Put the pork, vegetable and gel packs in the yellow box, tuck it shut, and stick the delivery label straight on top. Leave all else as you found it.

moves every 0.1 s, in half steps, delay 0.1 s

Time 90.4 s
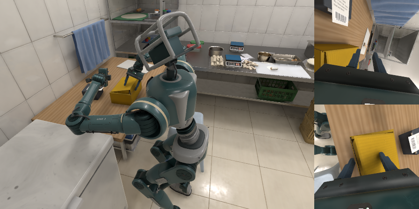C536 R447664523460588475409465524073e536616571 L411638526495531595509406532036e407634400

R504514499 L460510512528510513500
R503516500 L456540502524502503500
R501514499 L461564489520498490500
R501514499 L467580481517494483500
R501514499 L472584474512492481500
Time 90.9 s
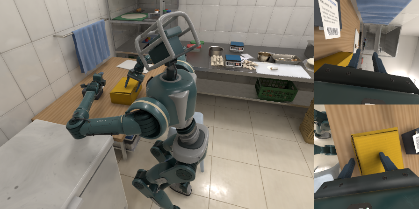C536 R448668523460588475409465524072e537617571 L401644527499508600514401508036e407637397

R500518500 L482582476509494484500
R500520500 L484566479508494488500
R500516500 L491538490503496492500
L496512498
hold
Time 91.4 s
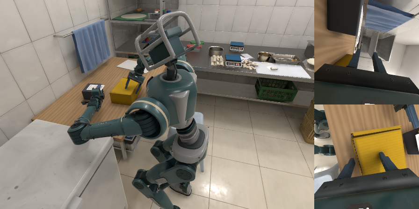C536 R448670523459588475410464523073e537618571 L396662521493500600501400500036e409643394

hold
hold
hold
L499502501
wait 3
R500496500 L493526517
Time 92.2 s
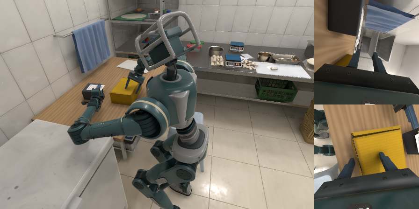C536 R448671523458587475410463523073e538618571 L396662522493500600500400500036e409643394

R500478500 L487548530
R496456504e493478498 L489542539
R492444509501500499460e497476500 L493524541
R483454523502500496460 L495512539
R472468538502500493460 L495504531500500500464
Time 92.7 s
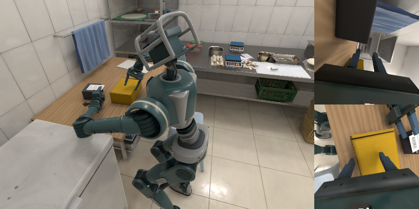C536 R447663524460588475409465524069e537615571 L394670530493500600500400500036e410643405

R466480546505498493460 L496500517
R465488547505498493460 L498498504
R465492547505500493460 L500488500
R464492550505500493467 L500472500
R464490550505500493500 L500450500
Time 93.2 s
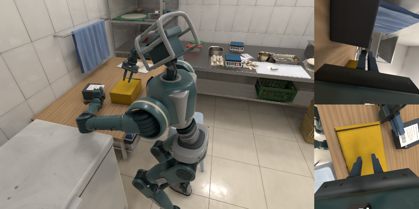C536 R438657536466592478407471522024e529612571 L393669534493500600501400500003e411642410

R465490547505500493500 L510436496501500499500
R471492539503500495500 L542456484504502496500
R478496530503500497500 L577480475509506495500
R488498516 L574492478e517572461
L556496485503502503500e511540479
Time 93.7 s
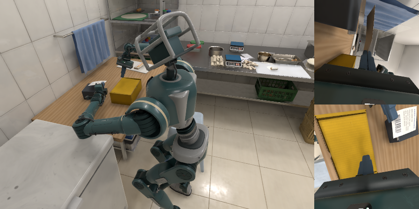C536 R430655548472594481405476520000e520610570 L402658531495497600498400497000e411647402

L552496492500504506500e496494490
L553498493e487466498
L564496494495502507500e481438506
L587496493489502512500e480410523
L602496492490502509500e488414535
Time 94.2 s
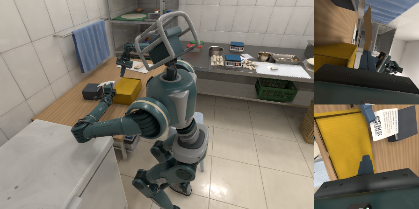C536 R429655548471594481405475520000e519610570 L418657528498497600501400497000e409644400

L607498491494504502500e499446538
L599496495499506496500
L581492498503508492500
L552494499505506490500
L524496500503504495500
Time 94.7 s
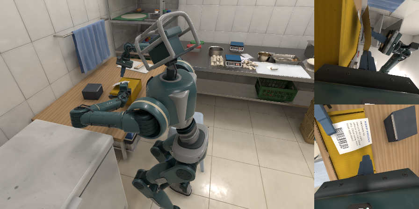C536 R429655548471594481405475520000e519610570 L444656526502501600502400501000e408632408

hold
hold
hold
R496504480 L500514500
R490508458 L500528500500498500500
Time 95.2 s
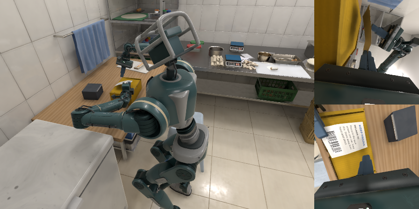C536 R429655548471594481405475520000e519610570 L447655526504500600500400500000e409633408

R484512442e472488493 L499530499
R484516437501502499500 L500524500
R486522443500502500500 L500514500
R489530454
R493534474
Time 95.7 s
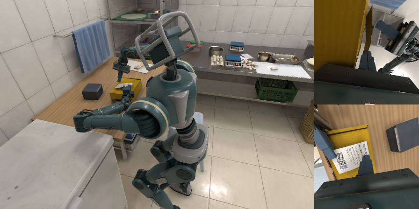C536 R426659534472594482405475521000e513608569 L447661526503500600500400500000e410639408

R498534491
R499528499
R500518500
R500510500
hold
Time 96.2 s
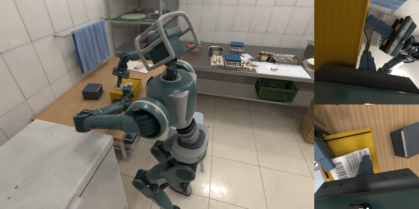C536 R425666530471594482405475521000e511611568 L447661526502500600500400500000e410639408

hold
L504498502500502500513
hold
hold
hold
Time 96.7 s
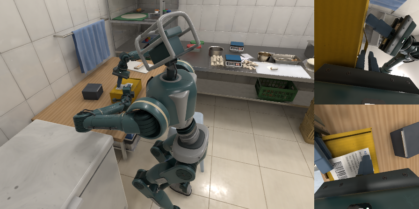C536 R425666530471594482406475521000e511611568 L447661525503500600500400500013e410639408

L500502494e497492497
L498500480
L498500464
L497502452
R503500500 L495496440
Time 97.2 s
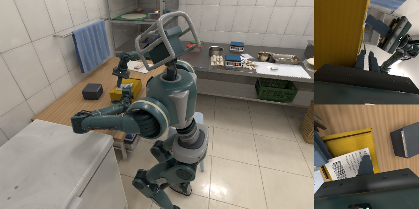C536 R425666530471594482406475521000e511611568 L447661521503500600500400500013e409637405

R507488499 L490488431e491488433
R524484494 L490478434e491474433
R550494490 L488474441
R552510492 L489474448
R527518495 L489472448
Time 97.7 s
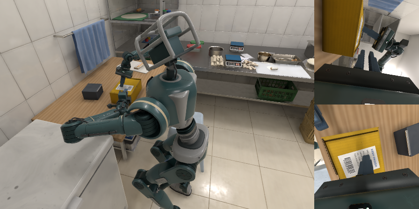C536 R432665529471594482405475521000e515611570 L444657502503500600500400500013e407634387

R506518498 L490476453
R500510500 L491480463
R501502499 L494486476
R506490498
R524486494 L499500499
